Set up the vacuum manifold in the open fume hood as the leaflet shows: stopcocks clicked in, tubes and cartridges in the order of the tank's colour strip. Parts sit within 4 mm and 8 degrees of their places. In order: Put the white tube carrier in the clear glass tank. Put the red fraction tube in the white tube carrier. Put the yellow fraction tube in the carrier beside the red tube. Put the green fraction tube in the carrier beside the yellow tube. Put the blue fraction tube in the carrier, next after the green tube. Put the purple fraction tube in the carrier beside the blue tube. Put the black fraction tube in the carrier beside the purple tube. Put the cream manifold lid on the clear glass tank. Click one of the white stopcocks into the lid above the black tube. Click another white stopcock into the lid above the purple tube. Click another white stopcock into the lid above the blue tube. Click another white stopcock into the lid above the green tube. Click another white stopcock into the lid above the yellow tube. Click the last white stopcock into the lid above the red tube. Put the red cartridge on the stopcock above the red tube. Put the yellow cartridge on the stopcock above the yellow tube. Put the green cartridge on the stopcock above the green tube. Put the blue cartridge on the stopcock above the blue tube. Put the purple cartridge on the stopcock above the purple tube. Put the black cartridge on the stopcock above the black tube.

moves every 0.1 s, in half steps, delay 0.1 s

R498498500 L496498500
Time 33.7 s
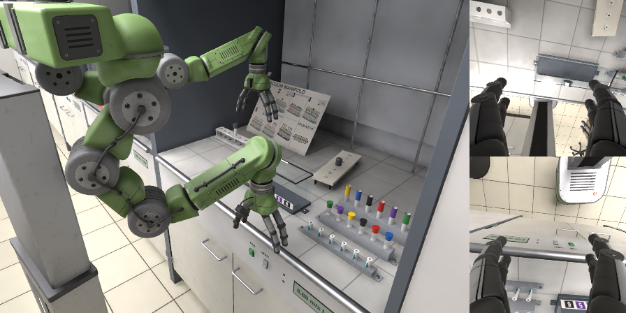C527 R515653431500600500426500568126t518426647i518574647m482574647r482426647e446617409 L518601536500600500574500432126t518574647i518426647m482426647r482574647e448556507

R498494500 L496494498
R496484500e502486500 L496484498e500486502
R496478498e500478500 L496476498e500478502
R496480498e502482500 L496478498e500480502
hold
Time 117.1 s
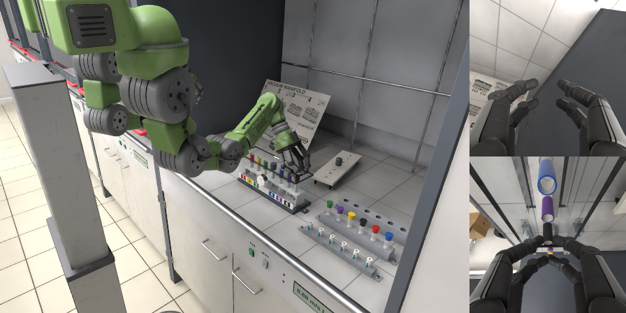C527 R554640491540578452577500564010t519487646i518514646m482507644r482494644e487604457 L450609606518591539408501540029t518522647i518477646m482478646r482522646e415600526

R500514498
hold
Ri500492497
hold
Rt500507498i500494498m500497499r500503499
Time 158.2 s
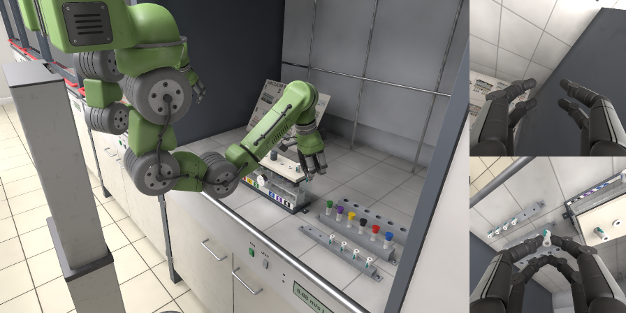C527 R557623468526596506478500598006t519488645i518510646m482505646r482495645e486603430 L451608605517591538409500540037t519526647i518474647m482474647r482526647e416599526

R475484597500496500500
R475496599
R478508592502498500500
R481520578502498500500
R488532545
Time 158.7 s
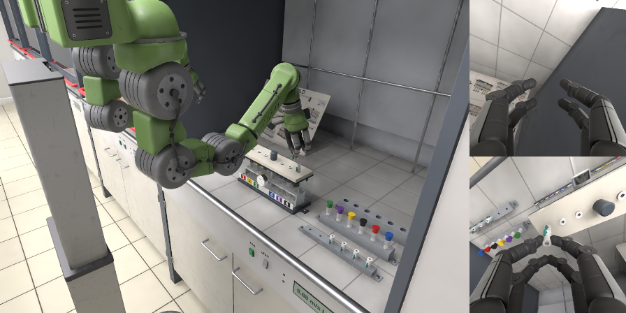C527 R551619495525597505476501597006t519488645i518510646m482505646r482495645e488596443 L451608606517591538409500541037t519526647i518474647m482474646r482526647e416599526

R493536515
R498524498504498500500
hold
hold
Ri500463476
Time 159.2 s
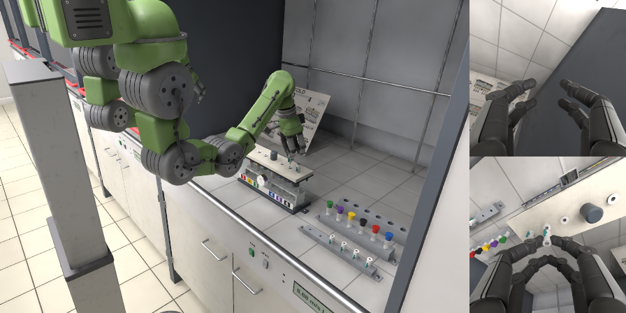C527 R550626501525597507475500597006t519488645i518510646m482505646r482495645e488600445 L451608605517591538409500541037t519526647i518474647m482474646r482526647e416599526

hold
hold
R498506498500498500500
R498514498
R498516496500498500500e502518504
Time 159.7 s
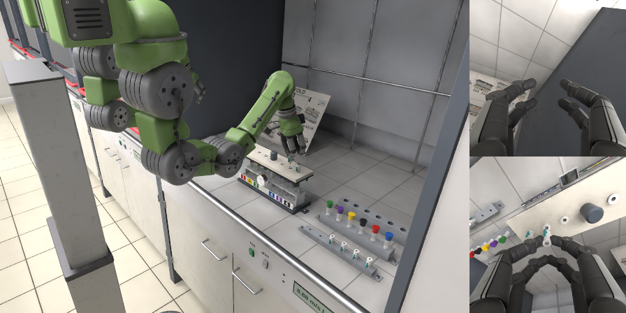C527 R550627502525597507475500597006t519488645i518510646m482505646r482495645e488600445 L451608606517591538409500541037t519526647i518474647m482474647r482526647e416599526

R500514496e502518504
R500514498e500510502
R500514498e498504498
R498518496
R498516496
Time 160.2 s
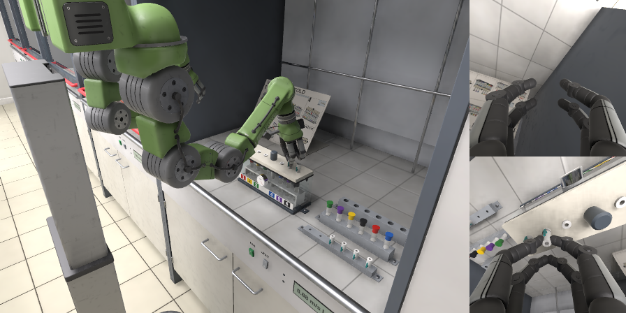C527 R550631502525597507474500596006t519488645i518510646m482505646r482495645e488604445 L451608606517591538409500540037t519526647i518474647m482474647r482526647e416599527

R498522496
R500526498
R500524498
Rt500525487i500465478
R500514496
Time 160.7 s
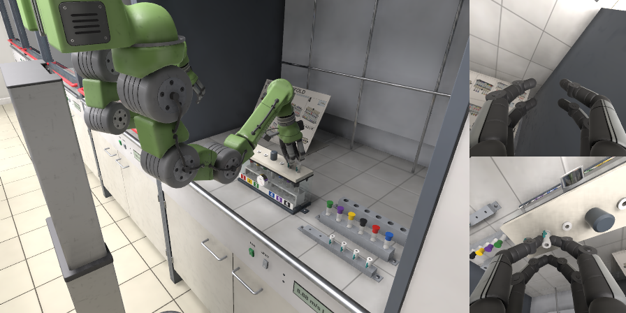C527 R549632502525596507474500596005t519488645i518509645m482505646r482495645e488604445 L451608605517591538409500540037t519526647i518474647m482474647r482526647e416599527

R500504496
R500498496
R498492496
R498490496
hold
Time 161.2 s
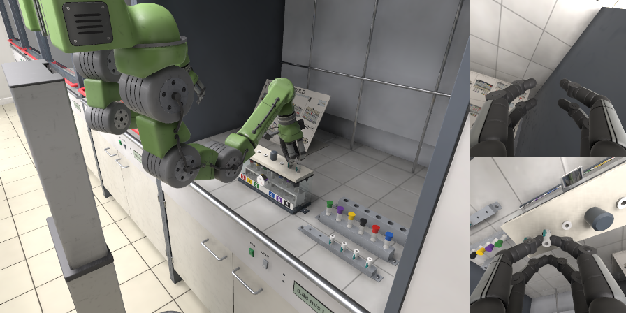C527 R550631502524597507474500596006t519488646i518510645m482505646r482495645e488604445 L452608606517591538409500541037t519526647i518474647m482474647r482526647e416600527

hold
hold
hold
R500500498
R500502498t500519490i500472484m500473483r500526484
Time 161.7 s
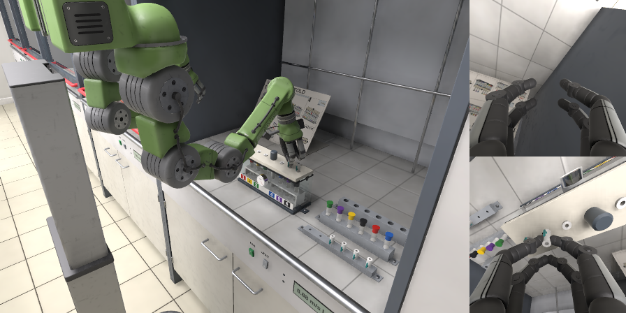C527 R549631501525597507474500596006t519488646i518510646m482505646r482495645e488604445 L451608605517591538409500540037t519526647i518474647m482474647r482526647e416599527

Rt500507498i500490496m500490496r500510496
Rt500499500i500501500m500501500r500499500
R498498496t500499500i500501500
Rt500499499i500501499m500501499r500499499
Rt500498499i500501499m500501499r500499499
Rt500496500i500504500m500505500r500495500
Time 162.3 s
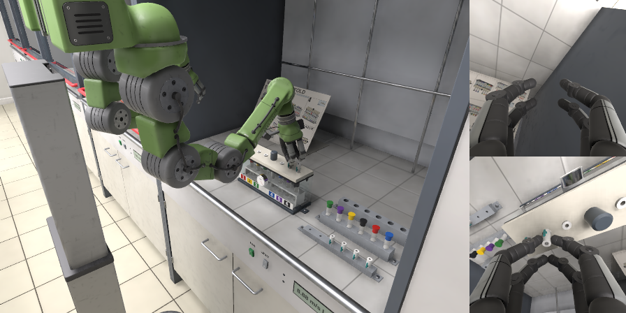C527 R549631502525597507474500597011t519485646i518512646m482507646r482493646e487604445 L451608605517591538409500541037t519526647i518474647m482474647r482526647e416599527

Rt500495501i500505501m500509501r500491501
Rt500498501i500504501m500509501
Rt500501500
R500496498r500497500
R500480498
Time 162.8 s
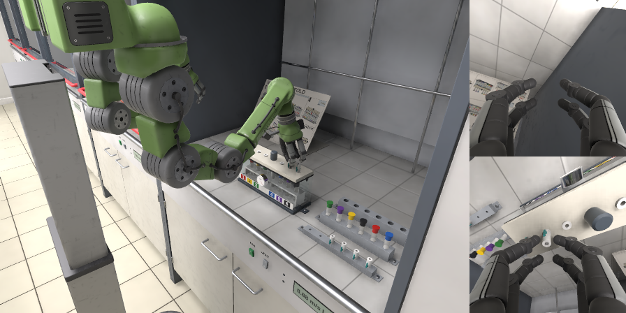C527 R549631502525597507474500597019t519481647i518517646m482516647r482484647e487604445 L451608606517591538409500541037t519526647i518474647m482474646r482526647e416599527

R499462492t499499500i500501500m500502500r500498500
R505456469500502502500
R511462445498504504500i500501500m500501500
R519478418499504506500
R523496402499506506500
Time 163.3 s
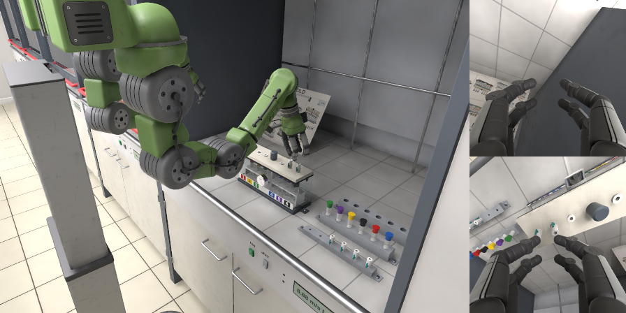C527 R551623496524597506475500597020t518481646i518518647m482518647r482482647e489599443 L451608606517591538409500541037t519526647i518474647m482474647r482526647e416599527

R527510395499506508500
R529520397497506508500
R532532405497508508500e500498460 Le502502502
R534544413497508508500
R535558421497506506500
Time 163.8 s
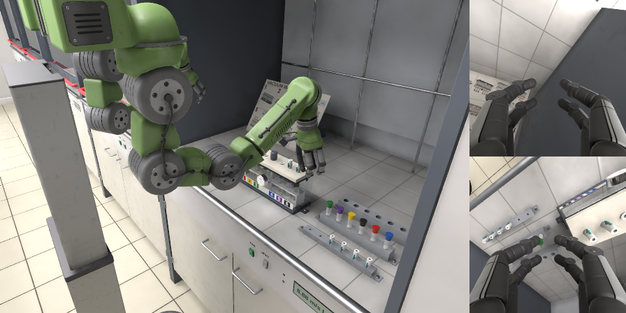C527 R558626469517598504481499598021t518481646i518518647m482518647r482482647e488600431 L451608605517591538409500541037t519526647i518474647m482474647r482526647e416600527

R538566426497506506500
R538570432499506506500
R538572436499506506500
R537572438498508504500
R535566443498506504500
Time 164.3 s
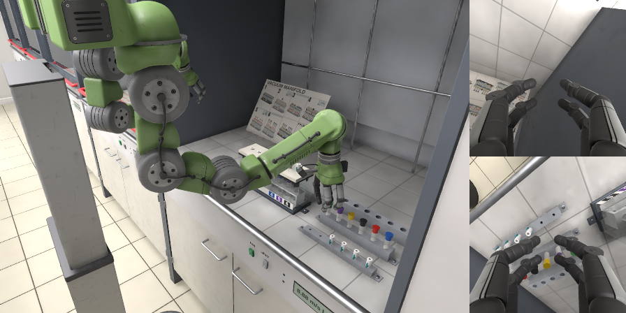C527 R568645450510600502486499599021t518481646i518518647m482518647r482482647e493606424 L451608605517591538409500541037t519526647i518474647m482474647r482526647e416600527

R526550455498504504500
R517534470
R507516485500502498500
hold
R498498498
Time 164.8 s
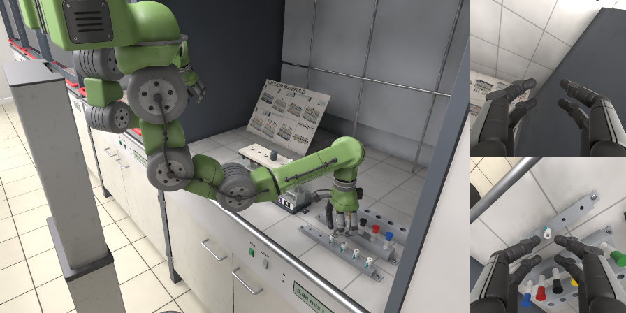C527 R575657439506600501490500600021t518481646i518518647m482518647r482482647e496609421 L452608605517591538409500541037t519526647i518474647m482474647r482526647e416600527

hold
R498502500
R498512500
R500522500
R500526500
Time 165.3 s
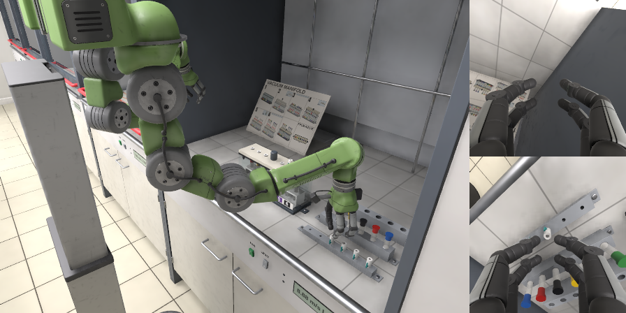C527 R574658440507600501490500600021t518481646i518518647m482518647r482482647e496609421 L451608605517591538409500541037t519526647i518474647m482474647r482526647e416600527

R498524500500500500500
R498514498
hold
hold
Rt500502500i500497500m500497500r500503500
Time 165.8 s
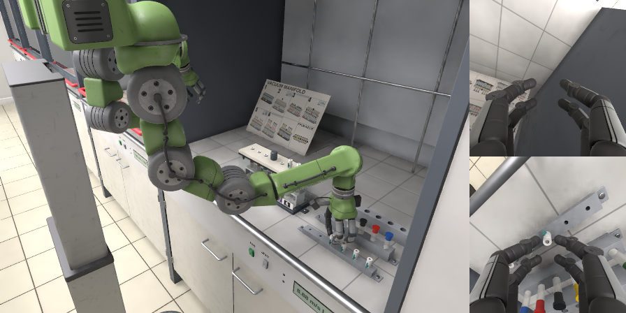C527 R575663440507600501490500600021t518481646i518518647m482518647r482482647e496611421 L451608605517591538409500541037t519526647i518474647m482474647r482526647e416600527

Rt500504500i500495500m500495500r500505500
Rt500504500i500495500m500495500r500505500
Rt500504500i500495500m500495500r500505500
Rt500504500i500495500m500495500r500505500
Rt500504500i500495500m500495500r500505500
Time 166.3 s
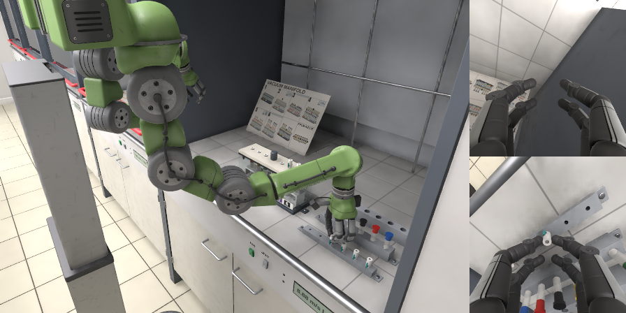C527 R575663440507600501490500600011t518486647i518513647m482513647r482487647e496611421 L451608605517591538409500541037t519526647i518474647m482474647r482526647e416600527

Rt500499500i500500499m500494500r500505500
Ri500500499m500494500r500505500
Rt500503499i500496498m500498499r500501499
Rt500513495i500482493m500486492r500514493
Rt500522490i500469484m500474483r500527483
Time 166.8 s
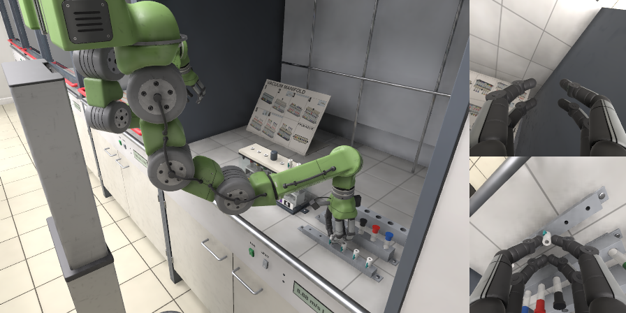C527 R575663440507600501490500600009t518487647i518512647m482506647r482493646e496611421 L451608605517591538409500541037t519526647i518474647m482474647r482526647e416600527

Rt500527485i500462476m500467476r500534476
Rm500468477r500533477
Rm500468478r500532478
hold
hold
R498480498
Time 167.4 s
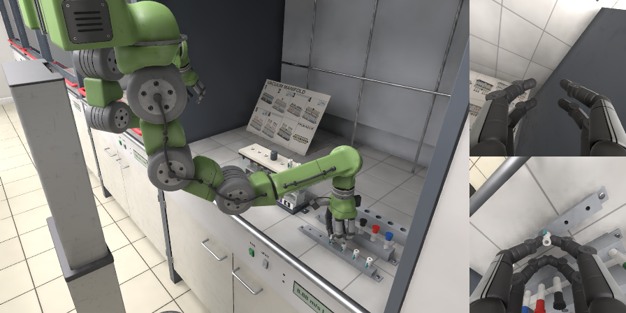C527 R575663440507600501490500600006t518488646i518510646m482504645r482495645e496611421 L451608605517591538409500541037t519526647i518474647m482474647r482526647e416600527

R496460500
R491444511
R484432524
R473426539
R466426551
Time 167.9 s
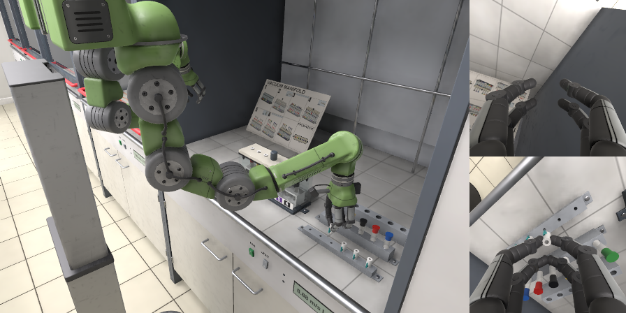C527 R573652442507600501490500600006t518488646i518510646m482504645r482495645e496608422 L452608605517591538409500541037t519526647i518474647m482474647r482526647e416600527

R463426556
R461426558
R461428558
R463432558
R462438566
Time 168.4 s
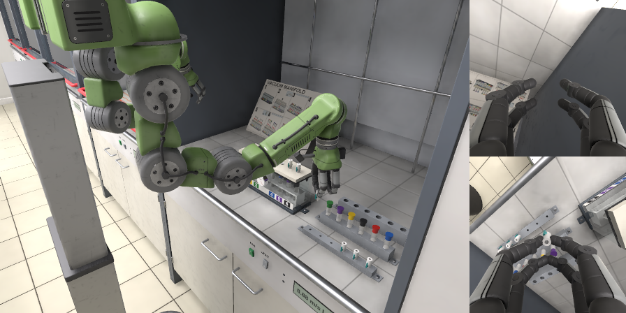C527 R564632457508600500490500600006t518488646i518510646m482504645r482495645e493599428 L451608605517591538409500540037t519526647i518474647m482474647r482526647e416600527

R462446574
R463462580500498502500
R464476586
R466488589
R468494589502498500500
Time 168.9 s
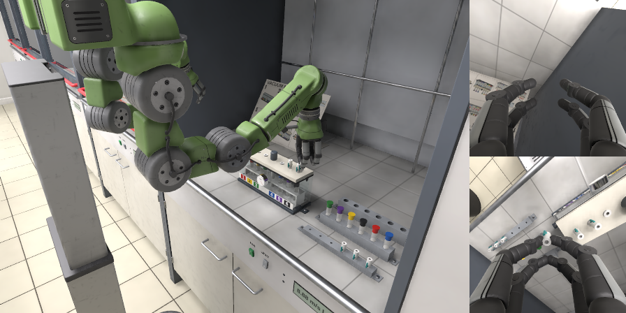C527 R554620478507600500490501599006t518488646i518510646m482504645r482495645e493589437 L451608605517591538409500540037t519526647i518474647m482474647r482526647e416600527

R468498589502496500500
R468500589
R471510579502498500500
R476524564502498500500
R485532537
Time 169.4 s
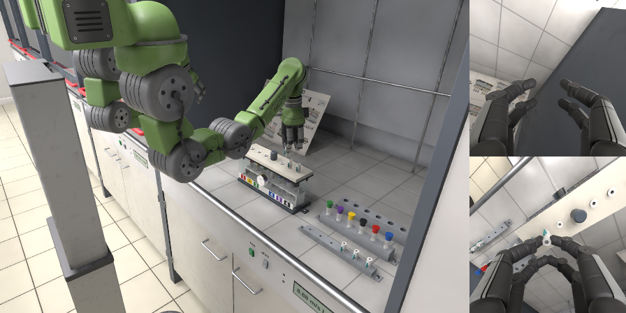C527 R546621503507600500488501599006t518488646i518510646m482504645r482495645e494589451 L451608606517591538409500540037t519526647i518474647m482474647r482526647e416600527

R493534511
R500522496
hold
hold
hold
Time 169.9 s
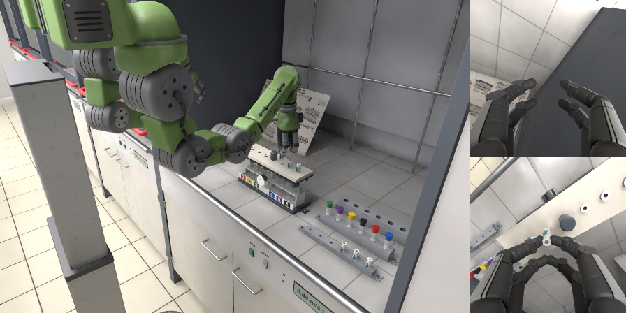C527 R544627509507600500487500599006t518488646i518510646m482504645r482495645e494594454 L451608605517591538409500541037t519526647i518474647m482474647r482526647e416600527

R498502498500494500500
R498506498500488500500
R500510498498488500500
R500512498498490500500e500498502 L500498496
R500514498e498500500
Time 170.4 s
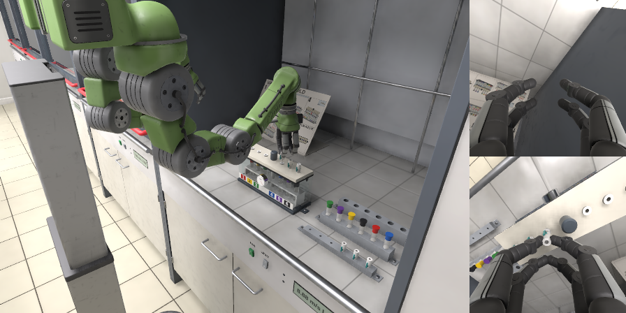C527 R544628509507600500481501598006t518488646i518510646m482504645r482495645e494595454 L451608606517591538409500541037t519526647i518474647m482474647r482526647e416600527

R500516496e498506498
R497520494e498508498
R498518496e498508498
R498520496e498510498
R498526496e498514496
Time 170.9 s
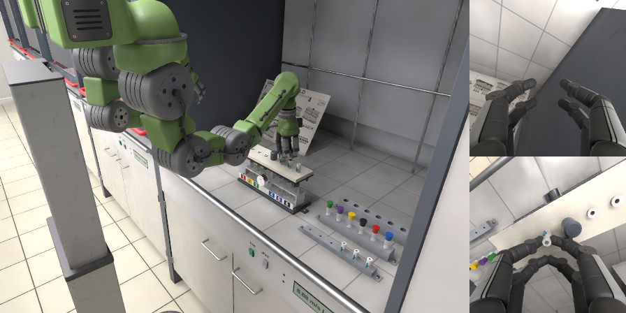C527 R544632509507600501478501598006t518488646i518510646m482504645r482495645e493595453 L451608605517591538409500540037t519526647i518474647m482474646r482526647e416600527

R498526496e498512496
hold
R498514496
R498506496
R498498496
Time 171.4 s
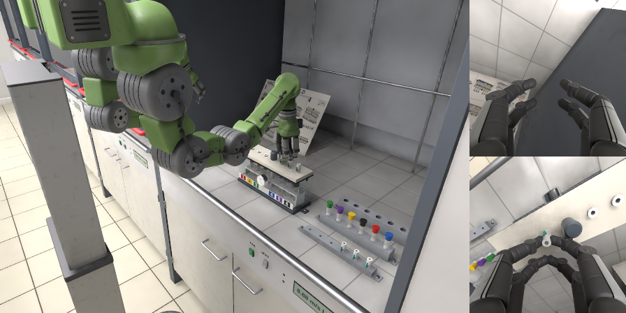C527 R544633509506600501479500598005t518488646i518510645m482504645r482495645e493595453 L451608605517591538409500541037t519526647i518474647m482474647r482526647e416600527

R498490496
hold
R498492496
hold
hold
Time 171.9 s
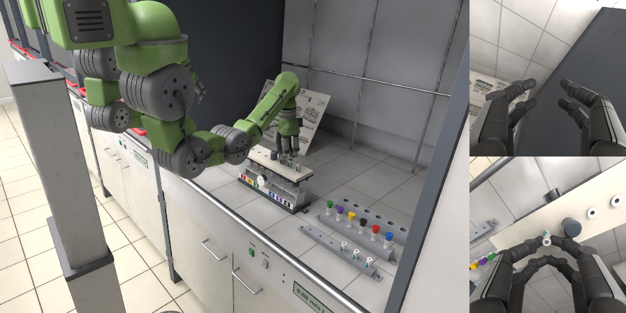C527 R544632509506600500478501598006t518488646i518510646m482504645r482495645e493595453 L452608606517591538409500541037t519526647i518474647m482474647r482526647e416600527

hold
hold
R500500496
R500502496t501520490i500471484m500475485r500525485
Rt500507497i500489496m500491496r500509496
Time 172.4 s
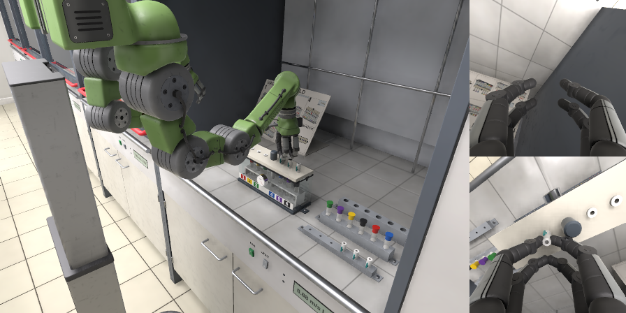C527 R544632509507600500478501598006t518488646i518510646m482504645r482495645e493595453 L451608606517591538409500541037t519526647i518474647m482474647r482526647e416600527

Rt500499500i500501500m500501500r500499500
Rr500499500
Rt500499500i500501500m500501500r500499500
Rt500498499i500501499m500501499r500499499
Rt500496500i500505500m500506500r500494500
Rt500496500i500505500m500509501r500492501
Rt500498500r500492501
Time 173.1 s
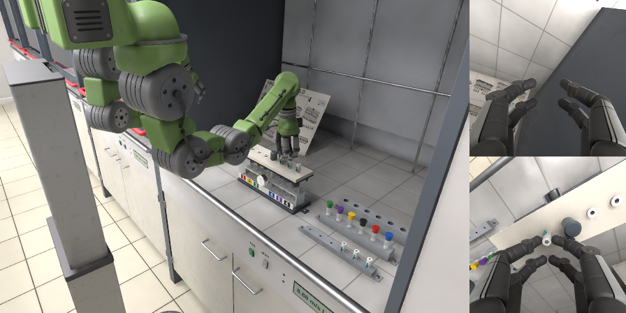C527 R544632509507600500478501598016t518483646i518515646m482510645r482489645e493595453 L451608606517591538409500541037t519526647i518474647m482474647r482526647e416600527

Rt500501500m500505501r500495501
R498496498t500501500i500502500
R498480498m500502500
R499464494t500499500i500503500m500503500r500498500
R506458473i500501500
